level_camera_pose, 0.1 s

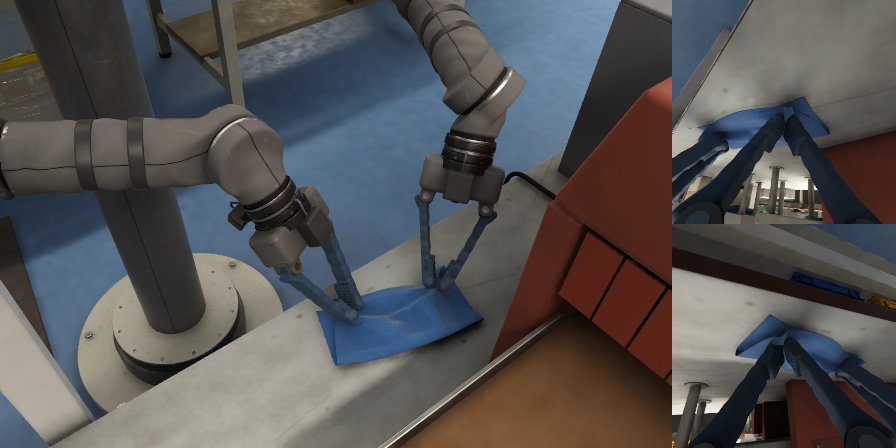R 16 608 430, 49 84 -24, 43 0 90, 2. L 136 608 476, -18 84 -51, 94 0 -33, 2. Camera 1356, 0 73 69, 100 0 0
R504652357549584476543500590002 L534652369482584449594500467002

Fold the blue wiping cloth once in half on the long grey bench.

R504652358549584476543500590003 L534652369482584449594500467003
